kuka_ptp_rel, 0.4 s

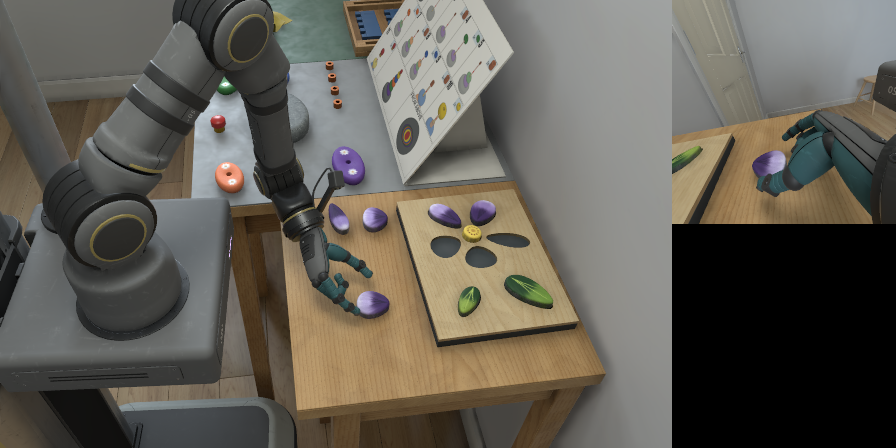R joints -35 41 9 131 106 -71 60, 372 39 36, 77 -28 -57, -34 -94 0, 40, tips 13 3 104, 13 74 106, 6 37 63. Torso joints 537. Base. Camera 314 -514 778, 3 68 -73, 100 -4 0

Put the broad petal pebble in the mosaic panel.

PTP_REL {A1 0.47, A2 4.18, A3 -1.58, A4 -2.76, A5 -2.56, A6 1.21, A7 1.12}
GRIP(33.5)
SET_thumb({thumb_x 0.0, thumb_y 4.1, thumb_z 0.0})
SET_index({index_x 0.0, index_y -3.2, index_z 0.0})
